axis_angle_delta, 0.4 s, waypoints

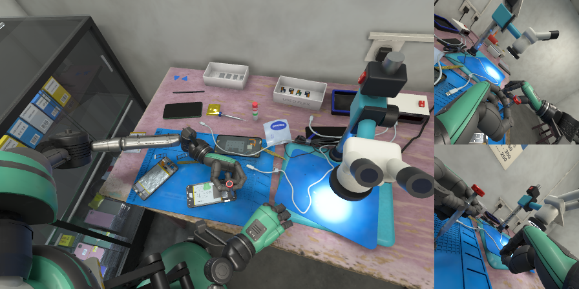R 494 46 50, 61 10 -79, 76 24 61, 0, tips 13 40 123, 21 48 125, 4 50 125, -12 51 122, -28 53 109. L 416 142 81, -32 -94 -13, -95 32 1, 0, tips 19 -38 105, 20 -54 107, 7 -45 63, -10 -43 56, -22 -41 51. Camera 362 -77 694, 13 52 -84, 88 -45 -15

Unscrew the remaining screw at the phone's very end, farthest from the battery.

right position: 0.0 0.0 0.0; gripper: 0.0; thumb: 0.2 0.3 0.0; index: 0.1 0.2 0.0; middle: 0.0 0.0 0.0; ring: 0.0 0.0 0.0; little: 0.0 0.1 0.0
left position: 0.3 0.0 -0.3; rotation: 0.00 0.01 1.00 14.1; thumb: 0.1 -1.5 -0.9; index: 0.2 1.5 -1.1; middle: 0.0 0.0 0.0; ring: 0.0 0.0 0.0; little: 0.1 0.0 0.1
